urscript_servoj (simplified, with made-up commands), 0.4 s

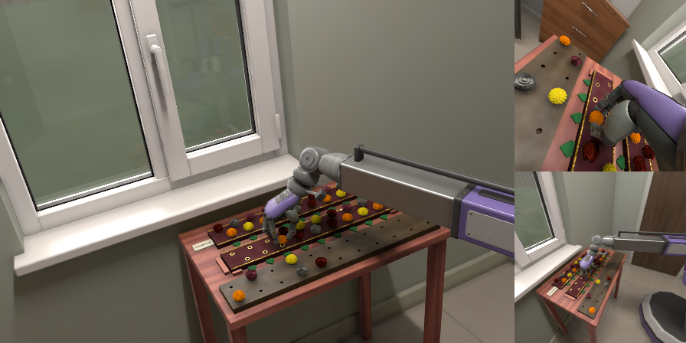R joints -34 91 258 31 -70 -60, 647 530 41, 0 0 -100, 2 100 0, 20, tips 15 29 122, 23 64 123, 6 64 123, -8 28 64, -17 31 56. Torso joints 468. Camera -427 711 804, 88 -11 -46, -19 -97 -12
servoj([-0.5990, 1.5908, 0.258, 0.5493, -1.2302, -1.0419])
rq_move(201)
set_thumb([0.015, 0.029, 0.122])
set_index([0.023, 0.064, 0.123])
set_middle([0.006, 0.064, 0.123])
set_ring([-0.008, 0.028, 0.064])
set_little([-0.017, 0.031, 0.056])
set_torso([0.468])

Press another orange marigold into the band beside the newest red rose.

servoj([-0.5990, 1.5776, 0.258, 0.5516, -1.2192, -1.0497])
rq_move(242)
set_thumb([0.017, 0.049, 0.115])
set_index([0.022, 0.055, 0.121])
set_middle([0.005, 0.053, 0.118])
set_ring([-0.008, 0.029, 0.063])
set_little([-0.016, 0.031, 0.057])
